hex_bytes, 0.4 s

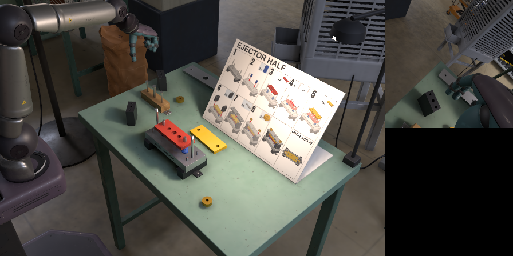R -174 732 1297, 1 100 1, 64 -2 77, 77, tips 15 1 124, 24 93 126, 7 93 125, -10 40 66, -22 39 60. Base. Camera 918, 0 64 77, 100 0 0

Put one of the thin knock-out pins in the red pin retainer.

804803801800800800311800800800800800800800800800800800800800800800931B0587D
